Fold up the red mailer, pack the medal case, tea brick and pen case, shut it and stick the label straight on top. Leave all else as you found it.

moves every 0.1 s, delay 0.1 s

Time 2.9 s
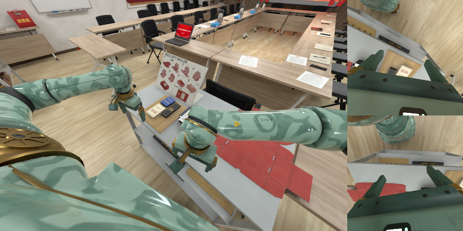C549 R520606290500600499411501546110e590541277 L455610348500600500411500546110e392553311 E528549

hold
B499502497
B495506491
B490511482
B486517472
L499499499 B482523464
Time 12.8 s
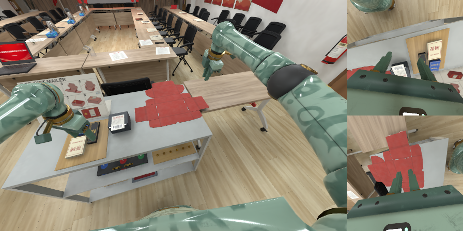C548 R548585397493597523527524407003e579541318 L414604319496600504403495523069e376564254 E492548

L541484548504525504500
L541484549504525504487e542504548
L541485549503525504500e543498545
L541485549503525504486e545494541
L541484550504524504500
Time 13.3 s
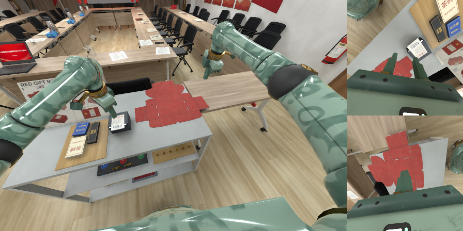C548 R548585397493597523527524407000e580541318 L438595347492599512426486565028e401563285 E492548

L542483550504524503486
L542484549504525503500
L541484549505525503486
L541484550505525504500
L539485547505523504500
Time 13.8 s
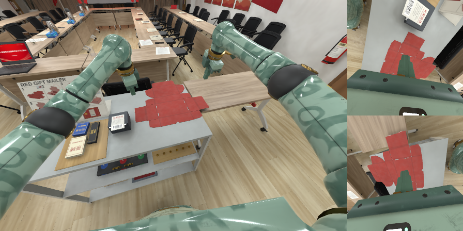C548 R548585397493597523527524407000e580541318 L458588370493598519458480588000e425559298 E492548

L525490530504515502500
hold
R499499499 L499499502
hold
hold
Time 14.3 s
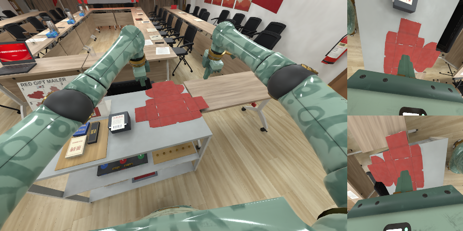C548 R548585397493597523527524407000e580541318 L466584380494597523475476594000e441548303 E492548

hold
hold
R499500499 L499501499
R500505500e499510501 L500506500e500507501
R500512500e500519502 L500512500e500515502
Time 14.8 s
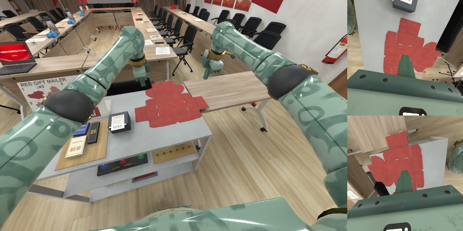C548 R548585397493597523527524407000e579542318 L466585380494597523475476594000e441549303 E492548

R501518500e502526503 L500518500e500523503
R500522501e503527503 L500522500e499527503
R500524500e503528503 L500524500e499528503
R500521499e504526503 L500522500e498526504
R500518499e504523504 L500518499e498524504
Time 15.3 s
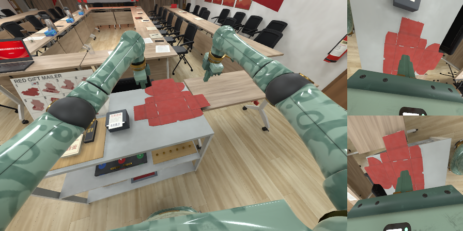C548 R548588394493597523527524407000e581547316 L467587378494597523475476594000e441554301 E492548

R500517500e503521504 L500517499499500500500e498523504
R500518500499500500500e504523504 L499518499e497524505
R500521499e505526505 L500521500e496528505
R500522500e506528505 L500522500e496530505
R500522500e506528504 L500522500e496530505
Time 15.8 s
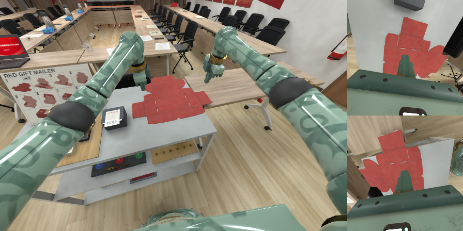C548 R549587390493597522527523407000e584548314 L467587374494597523475477594000e439556300 E492548

R500521499e506528504 L500522499e496530505
R500522499e506527504 L500523499e496529505
R500521500e506525504 L500521499e496527505
R500520500e506524504 L500520499e495526506
R500519499e506525505 L500520499e495526506
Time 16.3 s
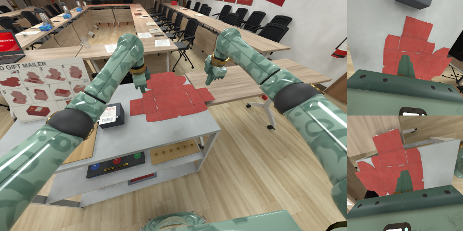C548 R549587386493597522527523407000e587549312 L468587369494597523474477594000e438558297 E492548

R500520499e507525505 L500520499e494525506
R500520499e507524505 L500520499e493524507
R500521499500500500500e507525505 L500521499e492524507
R501519499e507524505 L500520499e491523507
R500518499e507523505 L500519499e489520508
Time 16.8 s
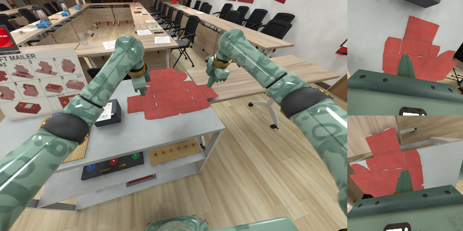C548 R550586380493597522527523407000e592552309 L469586363494597523474476594000e434561295 E492548

R500515499e507520506 L500516499e487516509
R500512499e507517506 L500511498e486510509
R500505499501500500500e505509503 L501505498500500500500e488501507
Le492495503
hold
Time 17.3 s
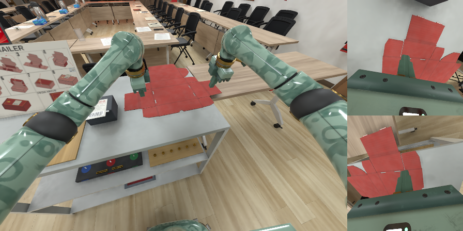C548 R551583375493597524527525407000e596550307 L469583359494597523474476594000e429557294 E492548

R500500499
hold
hold
R496513514 L497512512
R493526529 L495526525
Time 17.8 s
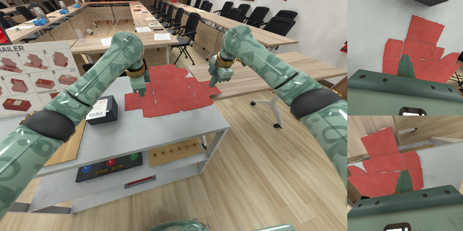C548 R551584378493597524527525407000e594551308 L469584361494597523474476594000e430557295 E492548

R490535537 L493535532
R491533536500501500500 L493533530
R491529532 L494527526502500501500
R492526528 L495524523
R494524522 L497523518502500500500
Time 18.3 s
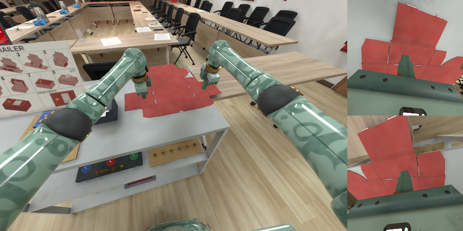C548 R546601395493597522526523406000e570550313 L466601374493597522475477594000e440557296 E492548

R496519513e448478503 L498520512
R499509505e464483500 L498511505
R500501501501500499500e484492500 L499503501
R501499501501500499500e496499500
hold
